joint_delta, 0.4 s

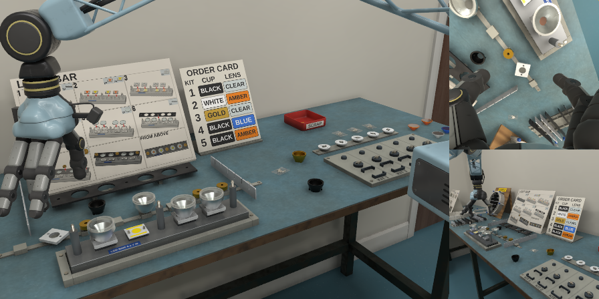R joints -37 65 44 62 -40 68 -73, 521 732 933, -4 1 -100, -87 49 4, 111, tips 0 -72 176, 30 125 157, 0 62 178, -30 125 157. Torso joints 524. Base. Camera -289 663 1308, 88 -28 -39, -32 -95 -4

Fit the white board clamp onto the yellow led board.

R462543474415507507558470t500514499i500500500m500481500r500500500 B500500500
